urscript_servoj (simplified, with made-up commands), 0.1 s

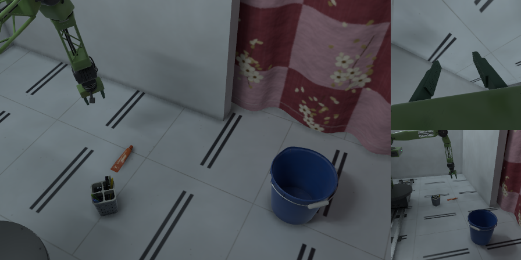R joints -7 80 92 -44 -11 -3, 906 131 307, 24 16 -96, -80 59 -10, 71. Torso joints 538. Base. Camera -118 -910 1615, 60 29 -74, 43 -90 0
servoj([-0.1151, 1.4016, 1.6133, -0.7756, -0.1941, -0.0498])
rq_move(80)
set_torso([0.538])
set_base([0.000, 0.000, 0.0000])

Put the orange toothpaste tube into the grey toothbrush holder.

servoj([-0.0982, 1.4351, 1.6352, -0.5483, -0.2626, -0.0541])
